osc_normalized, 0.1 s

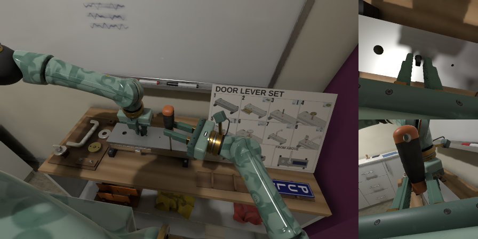R 436 -129 223, 25 97 -1, 97 -25 3, 27. L 516 6 100, 16 0 -99, 0 -100 0, 20. Base. Camera 105 -202 584, 72 10 -69, 15 -99 1

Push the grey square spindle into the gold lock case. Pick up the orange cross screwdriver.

[0.000, 0.000, 0.000, 0.000, 0.000, 0.000, 0.99, 0.000, 0.000, 0.000, 0.000, 0.000, 0.000, 0.64, 0.000, 0.000, 0.000]
